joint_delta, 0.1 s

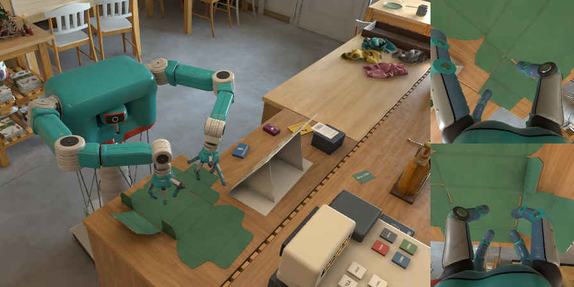R joints 95 31 -78 71 -83 87 2, 536 -73 919, 0 2 -100, -54 -84 -1, 54, tips 0 -38 122, 29 0 121, 0 30 121, -29 0 121. L joints 90 47 -79 85 -80 72 -30, 536 133 900, 5 -21 -98, 8 -97 22, 62, tips 0 39 121, 96 0 108, 0 -36 118, -95 0 110. Torso joints 373. Base. Camera 1348 -644 1973, -55 55 -63, 68 73 5

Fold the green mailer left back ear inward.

R491484487488489493522506t500500501i509500502m500508502r492500502 L487496503478501494455499t500499498i500500501m500498500r499500499 B500500500
